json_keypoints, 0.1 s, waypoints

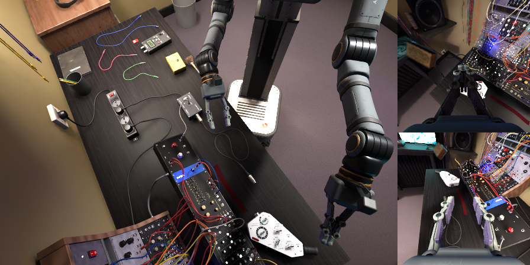R 542 -140 226, 84 40 -37, 46 -88 11, 44. L 830 181 331, 84 -11 -53, -12 -99 0, 0. Camera 871 -81 920, -37 -16 -92, -25 97 -7
{"right": {"points": [440.7, -187.8, 270.3, 526.7, -111.8, 222.8, 556.4, -168.4, 229.5]}, "left": {"points": [729.6, 193.6, 395.5, 829.0, 170.9, 331.4, 831.5, 190.8, 331.3]}}

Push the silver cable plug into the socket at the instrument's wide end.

{"right": {"points": [506.0, -172.8, 307.4, 566.0, -79.0, 252.3, 609.3, -126.2, 256.5]}, "left": {"points": [730.1, 194.1, 394.9, 829.5, 171.3, 330.9, 832.0, 191.5, 330.8]}}
